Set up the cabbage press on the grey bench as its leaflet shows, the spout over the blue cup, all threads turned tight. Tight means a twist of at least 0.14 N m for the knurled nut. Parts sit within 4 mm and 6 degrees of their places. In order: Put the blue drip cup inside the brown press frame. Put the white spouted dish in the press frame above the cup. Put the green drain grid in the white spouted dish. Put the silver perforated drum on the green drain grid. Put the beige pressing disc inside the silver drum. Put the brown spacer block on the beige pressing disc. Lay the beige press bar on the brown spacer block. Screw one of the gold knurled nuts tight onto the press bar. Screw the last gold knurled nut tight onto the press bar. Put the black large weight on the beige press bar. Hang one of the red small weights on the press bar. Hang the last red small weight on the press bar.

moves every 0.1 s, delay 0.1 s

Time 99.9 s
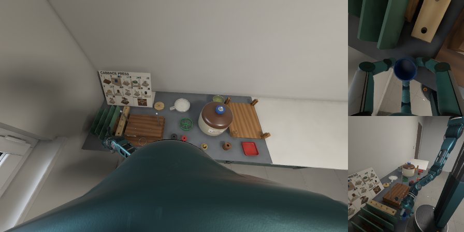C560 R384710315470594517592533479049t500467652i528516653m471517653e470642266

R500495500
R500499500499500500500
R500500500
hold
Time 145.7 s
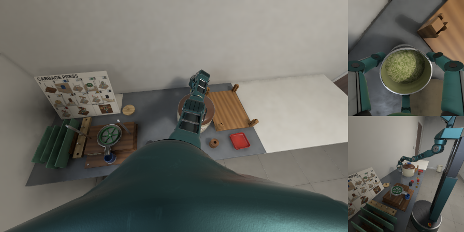C560 R539672402516598506539500408098t500442652i549528653m451528653e517605319

Rt500503501i494497500m506496500
Rt500512500i482490498m518490498
Rt500521498i471483494m529483494
R500495500t500523497i469482493m531482493
R500487500
R500480501
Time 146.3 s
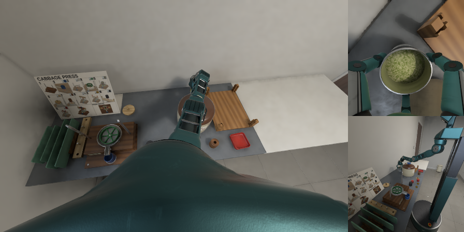C560 R539671401516599506539500408094t500444653i548528652m453527652e517606318

R500478501m530483493
R499482500
R499489500
R500495500
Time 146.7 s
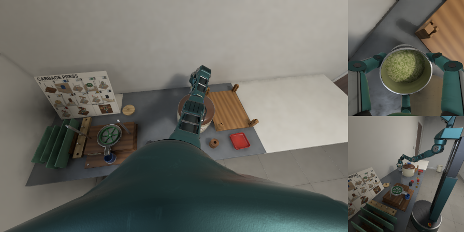C560 R539665402516599507539500408094t500444653i548528652m453527652e516607318

hold
hold
hold
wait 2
R499497499
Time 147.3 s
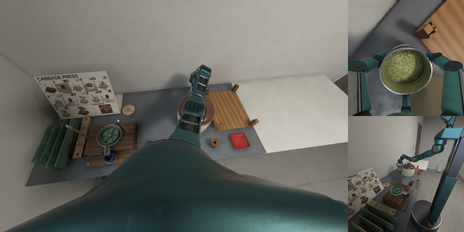C560 R539665402516599506539500408094t500444653i548528652m453527652e516606318

hold
hold
hold
R489495498500497500500
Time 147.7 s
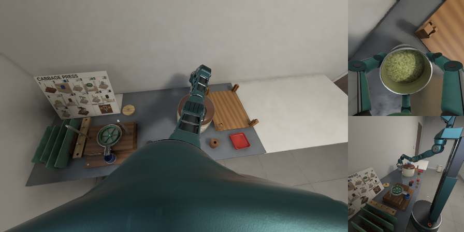C560 R539664401516599506539500408094t500444653i548528652m453527652e516607318

R476491496500494500500
R461486494500490500500
R453483493500488500500
R447481492500487500500
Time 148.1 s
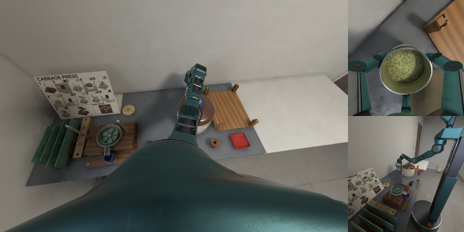C560 R527661400515598508548500412094t500444652i548528652m453527652e512611316

R445481491500486500500
R445482491499486500500
R445482492499486500500
R445481492500486500500
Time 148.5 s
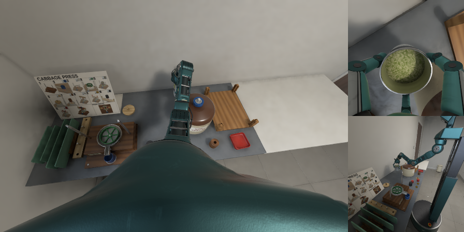C560 R502653396514598511566499425094t500444652i548528652m453527652e500617314

R445481492500486501500
R446481492500486501500
R446481492500486500500
R446481492500486500500
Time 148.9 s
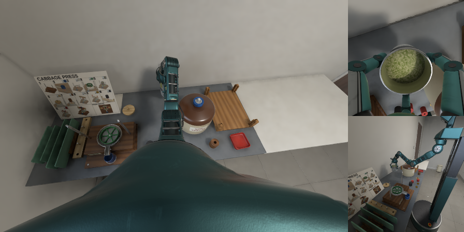C560 R480646393511598514580500440094t500444652i548528652m453527652e491616315

R446481491499486500500
R445481491500486501500
R446482491500486501500m530484493
R446484487500485500500m530484493
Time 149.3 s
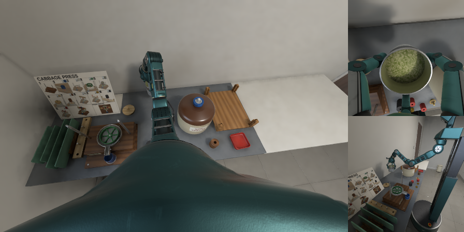C560 R457639390508598515590500457094t500444652i548528652m453527652e481613316

R447486482500485500500i470483493m530484493
R450490475500485501500m530484493
R453493469500486501500m530484494
R457498463500486500500m530484494
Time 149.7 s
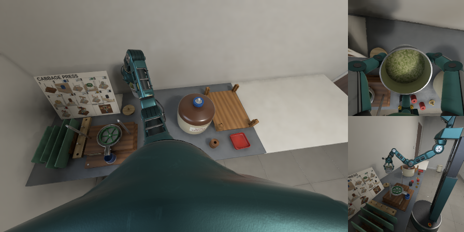C560 R439635383505598517597500475094t500444652i548528652m453527652e473611315

R461501459500486500500m530484494
R465504455499487500500m530484494
R468507453499488500500m530484493
R471509451500488501500m531484493
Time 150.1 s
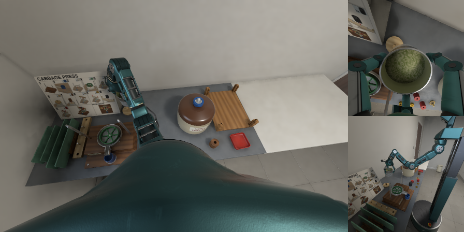C560 R421637363501598517600499496094t500444652i548528652m453527652e464618305

R473510450500489501500m531484494
R476511449500489500500m530484494
R477512449499489500500m531484494
R477512449499489500500m531484493
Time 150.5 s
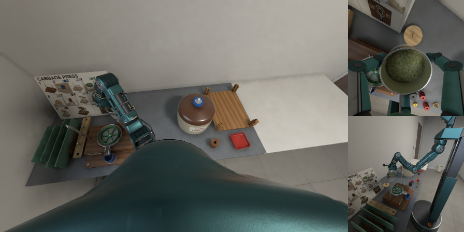C560 R410643343498598518599500512094t500444652i548528652m453527653e461626293

R477512449499490500500m531484493
R478512451500490500500i469483494m531484493
R480511455500491500500i469483494m531484493
R485509466500493500500i469483494m531484493
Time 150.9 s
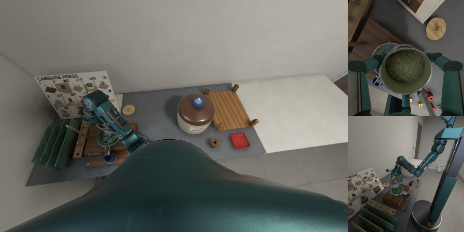C560 R401648323496598517596499526094t500444652i548528652m453527653e459632282

R490506478499495500500i470483493m531484493
R496503489m531484493
R498500495m531484493
R500499498500500501500i469483493m531485493
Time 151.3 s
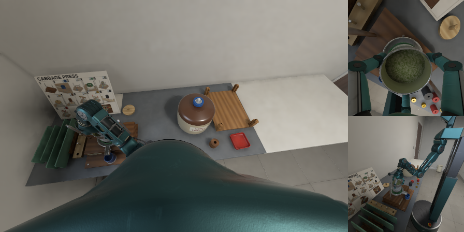C560 R398651316495599516595499531094t500444652i548528652m453527653e458633279

Ri469483493m531485493
Ri469483493m531485493
Ri469483493m531485493
Ri469483493m531485493
Ri469483493m531485493
Ri469484493m531485493
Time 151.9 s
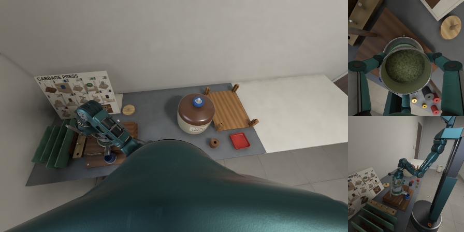C560 R398651316495599516595500531094t500444652i548528653m453527653e458633279

R501499499500500499500i469484493m531485493
R502501499499500499500i469484493m531485493
R501502499i469484493m531485493
R501503499i469484494m531485493
R501503499i469484494m531485493
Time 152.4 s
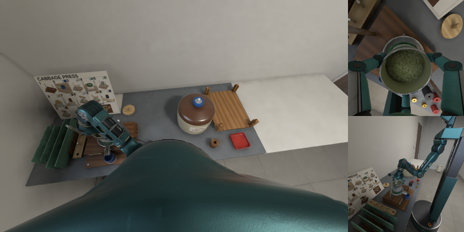C560 R398652316496599515595499531094t500444652i548528653m453527653e459633278

R501503500i469484493m531485493
R500503500i469484493m531485493
R500503500i469484493m531485493
R500504500i469484494m531485493
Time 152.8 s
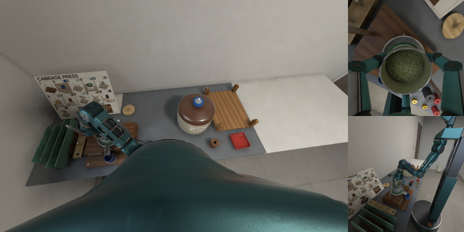C560 R398654316496599515595499531094t500444652i548528653m453527653e460634278

R500503500i469484494m531485493
Ri469484494m531485493
Ri469484493m531485493
R500500500500500499500i469484493m531485493
Ri469484494m531485493
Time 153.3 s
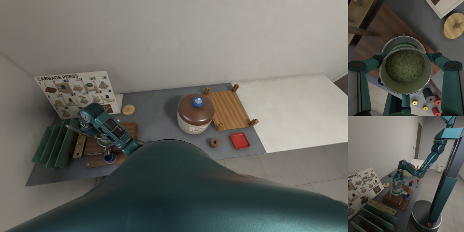C560 R398655316495599516595500531094t500444652i548528652m453527653e460634278

Ri469484494m531485493
R500498500500500500500i469484494m531485493
Ri469484493m531485493
Ri469484493m531485493
Ri469484494m531485493
R500500500t500519498i473486495m527487495
Rt500508499i489494499m511495499
Rt500499500i501500500m499500500
Rt500499500
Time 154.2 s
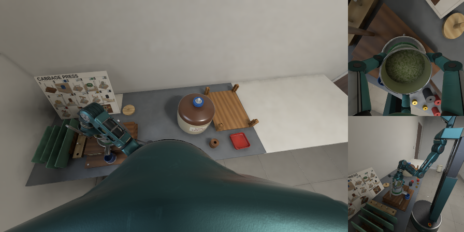C560 R398655316496599516595499531098t500442652i549529652m451528653e460634278

Rt500499500i501501500m499501500
Rt500498500i501501500m499501500
Rt500496500i503502500m496502500
Rt500494500i505503500m494503500
Rt500496500
hold
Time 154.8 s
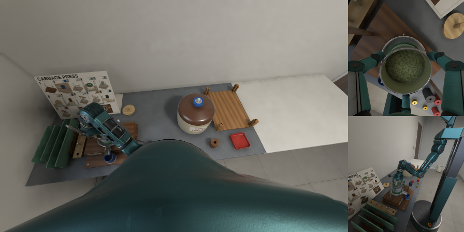C560 R398655316496599516595499531107t500437652i553531653m447531653e459634278

hold
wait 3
R501490500
R501479500t500506500i498499500m502499500
R500469500t500512500i493496500m507496500
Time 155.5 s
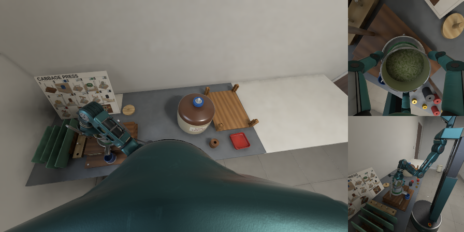C560 R398651316496599516595499531109t500438652i555532652m445532653e458633279

R501467502t500514500i490494500m510494500
R504471514500506503500t500497500i490494500m510494500
R508478527500512506500i490494500m510494500
R511486537500516508500i490494500m510494500
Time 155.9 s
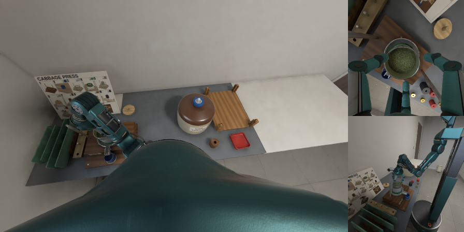C560 R399640320494598516597502526089t500444653i545526652m455526653e455630283

R512492540500517509500i490494500m510494500
R513495541501518509500i490494500m510494500
R512497541502518509500i490494500m511494500
R511501540502518509500i489494500m511494500
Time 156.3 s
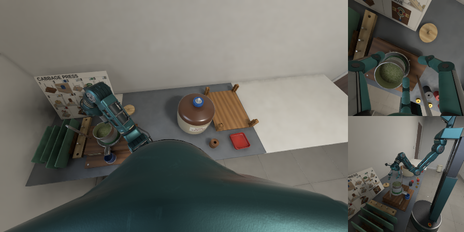C560 R404636338485597520599516498072t500439652i531518653m469518653e461629290

R510505540501519508500t500507500i497498499m503498499
R510512540500519506500t500516499i490494496m510494496
R509519540498519505500t500506500i497498500m503498500
R508529538495519503500t500506500
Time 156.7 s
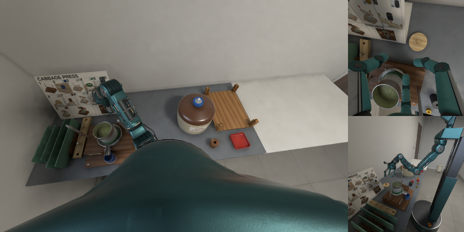C560 R408641355482596523593525472050t500450652i522513651m478513651e465629293

R506536536493518502500t500507500
R505541532492517502500t500512500
R504541528492515502500t500512500
R503534520493511502500t500512500
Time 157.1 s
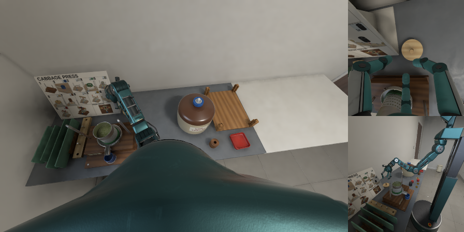C560 R410657369484597516582522448045t500460652i523513652m477513653e466627297

R501523513496507501500t500512500
R500512507498504501500t500503499i494497498m505497498
R500505502t500510496i484491493m516491493
R500502500t500504500i501500500m499500500
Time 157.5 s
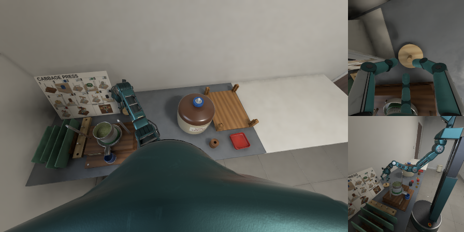C560 R411663372483598512578521441029t500471651i517510650m483510650e466625299

Rt500506499i497498498m504498498
Rt500496502i509505503m491505503
R500500500t500499501i506503502m494503502
hold
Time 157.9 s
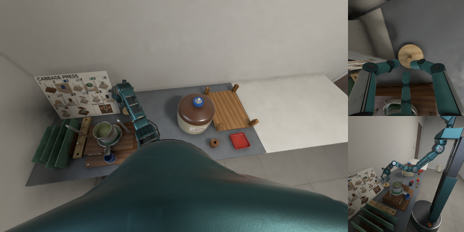C560 R411664372483598513578521441033t500473652i520512651m480512651e466625299

hold
R501510500
R501521501
R501528500
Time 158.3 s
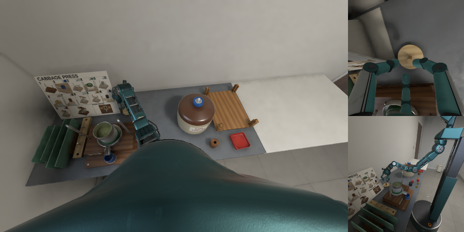C560 R411668372484598512578521441036t500474652i523513652m477513652e467626298

R501527500
R501523500
R500516501
R500509500
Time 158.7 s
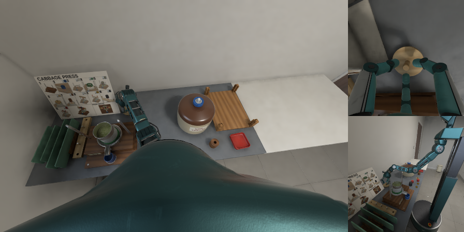C560 R411676372484598512578521441036t500474652i523513652m477513652e467627297

R500504500
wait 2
Rt500502500i499499500m502499500
Rt500504500i497498500m504498500
hold
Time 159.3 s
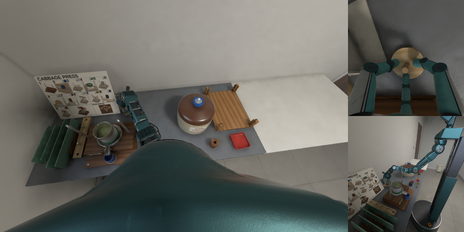C560 R411678373483598513578521441034t500475652i522513652m478513652e467627297

Rt500504500i497498500m504498500
Rt500504500i497498500m504498500
Rt500504500i497498500m504498500
Rt500504500i497498500m504498500
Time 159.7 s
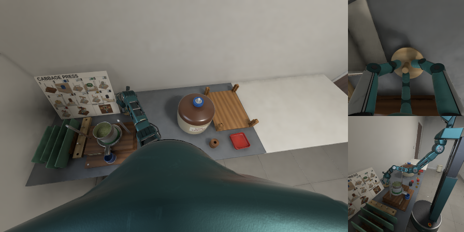C560 R411678373483598513578521441024t500480652i518511652m483510652e467627297

Rt500504500i497498500m504498500
Rt500504500i497498500m504498500
Rt500504500i497498500m504498500
Rt500499500i496498500m499500500
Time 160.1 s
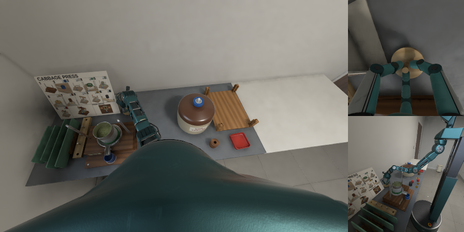C560 R411678373483598513578521441016t500484652i515509652m486508653e467627297

R500500500
Ri496498501
Rt500503499i498499499m504498498
Rt500507498i494497496m509495496
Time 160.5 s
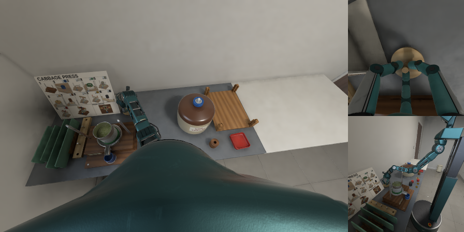C560 R411678373483598513578521441015t500483652i512507653m485508653e467627297

hold
R500498500i494496496m508495496
R500491500
R500484500t500506497
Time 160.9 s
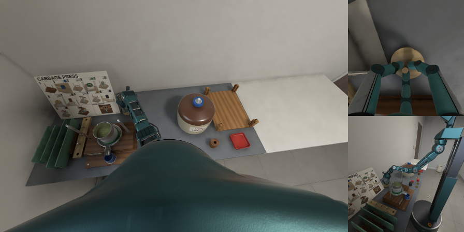C560 R411678372483598512578521441012t500485652i511506651m487507652e467627297

R500481500i495497497
R500483500
R500489500i494497497m509495496
R500494500t500507497i493496496m510495495
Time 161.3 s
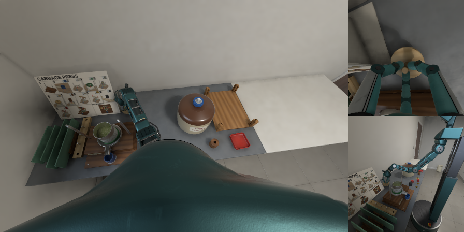C560 R411671373483598513578521441012t500485652i511506651m487507652e467626298

Ri492495496m511494495
Rt500508496m512494494
Rm511494494
Rm511494494
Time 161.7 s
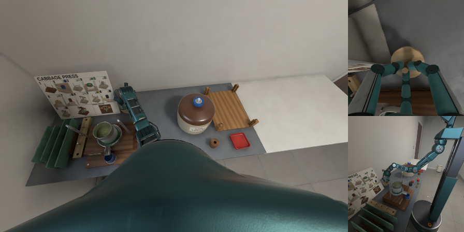C560 R411670372483598513578521441011t500485652i511506651m487507652e467626298

R500498500
R500490499500501500500
R499478498
R498466493500503500500m512495494
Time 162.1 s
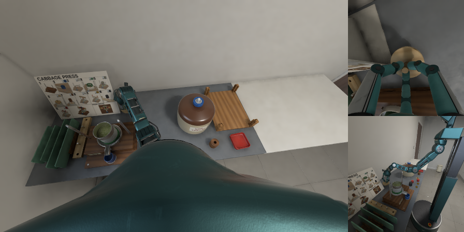C560 R411668372483598513578521441011t500485652i511506652m487507652e467626298

R496458488500505500500m512495494
R494456480499505500500m512495494
R492457473499503499500m512495494
R491463465499497499500m512495494
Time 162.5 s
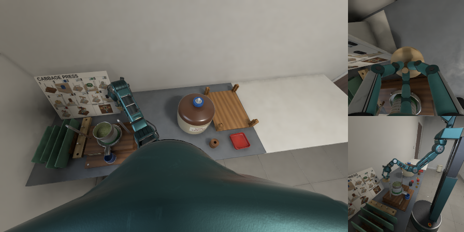C560 R410653368484598514575521437011t500485652i511506652m487507652e465626297

R490470459499491499500m512495494
R490476454499486499500m512495494
R489480453499483499500m512495494
R489483453499482499500m513495493
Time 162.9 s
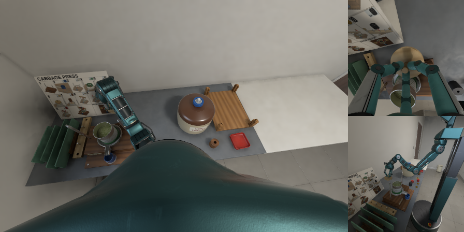C560 R405639349483598511582520447011t500485652i511506652m487507652e461627292

R489486454499481499500i493496496m513495493
R489489454498481500500m513495493
R490491455498481500500m513495494
R490497457499482499500m513495494
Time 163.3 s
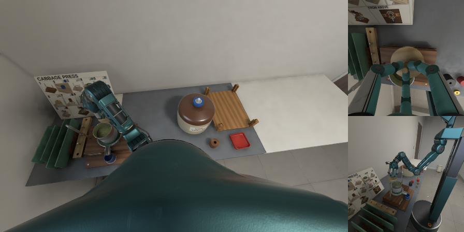C560 R401633330481598506593520469011t500485652i511506652m488507652e458629288

R491503462499484499500m513496493
R494510475499489500500m513496493
R498513489499495500500m513496493
R500511497m513496493
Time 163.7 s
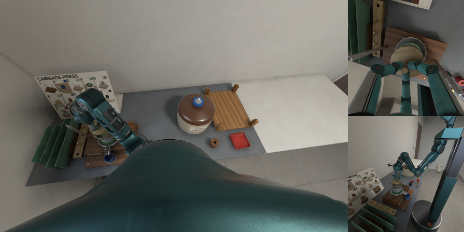C560 R398635317481598502597519487011t500485652i511506652m488507652e458631284

R500506500m513496493
Rm513496494
Rm513496494
Rm513496494
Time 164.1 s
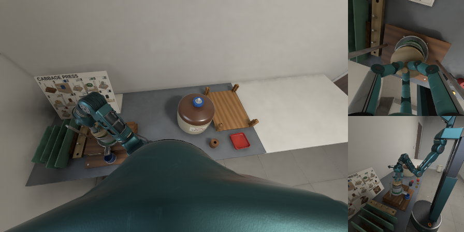C560 R397637317481598501597519488011t500485652i511506652m488507652e459632283

R500500500m513496493
Rm513496493
Rt501508496m513496493
Rm513496494
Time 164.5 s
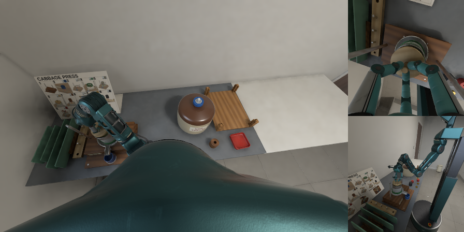C560 R397637317481598501597519488011t500485652i511506652m488507652e459632283

Rm513496494
R501501500t501508496m513496494
R501502500500499499500t501508496m513496493
R501503500t501508496m513496493
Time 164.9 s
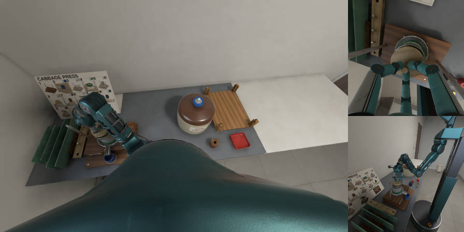C560 R398638317481598501597519488011t500486652i511506652m487507652e459632283

R500504500500500498500t501508496m513496493
R500505500t501508496m513496493
R500505500t501508496m513496493
R501506500t501508496m513496494
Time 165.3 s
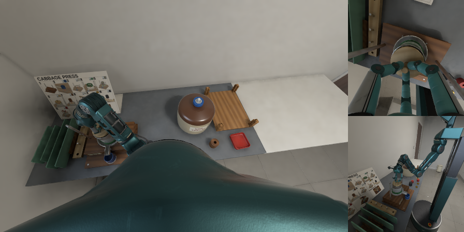C560 R398640317484599501598516488011t500486652i511506652m488507652e459632282

R501506500t501508496m513497494
R500505500t501508496m513497494
R500505500t501508496m513497493
R500505499t501508496m513497493
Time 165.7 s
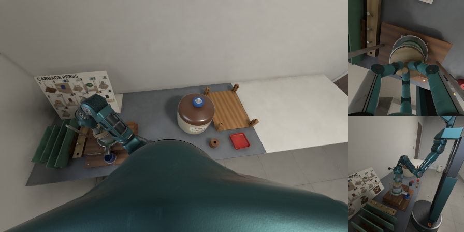C560 R398642317484599501598517488011t500486652i511506652m488507652e460633281

R500505499t501508496m513497493
R500505500t501508496m513497494
R500506500t501508496i492496496m513497494
R500506500t501508496m513497494
